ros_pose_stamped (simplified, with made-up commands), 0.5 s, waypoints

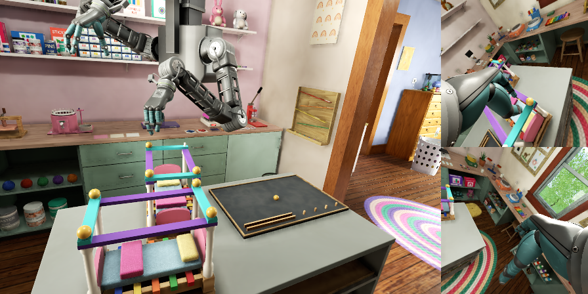R 544 49 517, 0 0 -100, 100 0 0, 96, tips 15 -12 123, 21 106 124, 4 106 125, -13 107 122. L 492 303 281, 1 0 -100, -94 -35 -1, 12, tips 15 -28 125, 15 -66 126, 6 -44 71, -10 -40 65. Base. Camera 1006 909 507, -79 -51 -34, -56 82 6
right_pose: {position: {x: 0.5438, y: 0.0488, z: 0.5172}, orientation: {x: -0.707, y: -0.707, z: 0.000, w: 0.000}}
right_gripper: {position: 0.0960}
right_thumb: {thumb_x: 0.0149, thumb_y: -0.0120, thumb_z: 0.1231}
right_index: {index_x: 0.0211, index_y: 0.1056, index_z: 0.1242}
right_middle: {middle_x: 0.0039, middle_y: 0.1063, middle_z: 0.1253}
right_ring: {ring_x: -0.0126, ring_y: 0.1067, ring_z: 0.1216}
left_pose: {position: {x: 0.4922, y: 0.3034, z: 0.2811}, orientation: {x: -0.820, y: 0.572, z: -0.002, w: 0.003}}
left_gripper: {position: 0.0123}
left_thumb: {thumb_x: 0.0153, thumb_y: -0.0275, thumb_z: 0.1245}
left_index: {index_x: 0.0155, index_y: -0.0660, index_z: 0.1255}
left_middle: {middle_x: 0.0061, middle_y: -0.0437, middle_z: 0.0713}
left_ring: {ring_x: -0.0098, ring_y: -0.0400, ring_z: 0.0648}
base: {forward: 0.0000, left: 0.0000, turn_left: 0.000}

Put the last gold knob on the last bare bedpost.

right_pose: {position: {x: 0.5437, y: 0.0490, z: 0.5168}, orientation: {x: -0.707, y: -0.707, z: 0.000, w: 0.000}}
left_pose: {position: {x: 0.3681, y: 0.4493, z: 0.2282}, orientation: {x: -0.808, y: 0.590, z: 0.000, w: 0.000}}
left_gripper: {position: 0.0197}
left_thumb: {thumb_x: 0.0148, thumb_y: -0.0225, thumb_z: 0.1240}
left_index: {index_x: 0.0149, index_y: -0.0708, index_z: 0.1252}
left_middle: {middle_x: 0.0061, middle_y: -0.0437, middle_z: 0.0733}
left_ring: {ring_x: -0.0098, ring_y: -0.0399, ring_z: 0.0657}
